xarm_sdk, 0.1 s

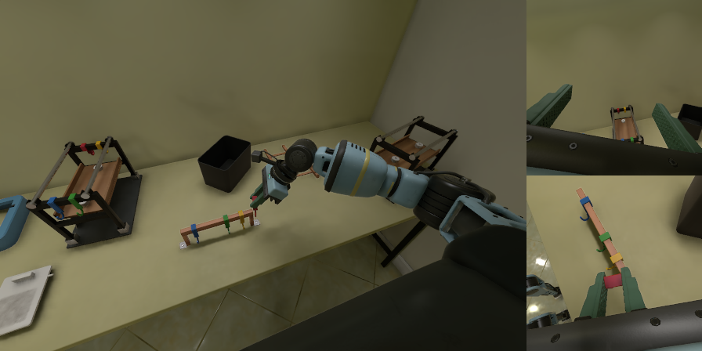R 541 -140 148, 17 55 -81, 96 -29 0, 20. L 405 402 619, 99 -12 -7, -14 -92 -37, 110. Base. Head -20 44. Camera 158 -28 639, 68 -25 -70, -34 -94 0
right.set_servo_cartesian([541.4, -139.9, 148.4, 179.9, -35.4, 73.3])
right.set_gripper_position(155)
left.set_servo_cartesian([405.2, 401.5, 618.6, -100.4, -68.2, -87.2])
left.set_gripper_position(850)
base.move(0.0, 0.0, 0.0)
head.move(-20.0, 44.1)

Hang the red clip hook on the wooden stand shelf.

right.set_servo_cartesian([540.6, -195.9, 159.4, 180.5, -35.4, 67.0])
right.set_gripper_position(0)
left.set_servo_cartesian([405.3, 401.6, 618.5, -100.5, -68.2, -87.1])
base.move(0.2, -0.2, 0.0)
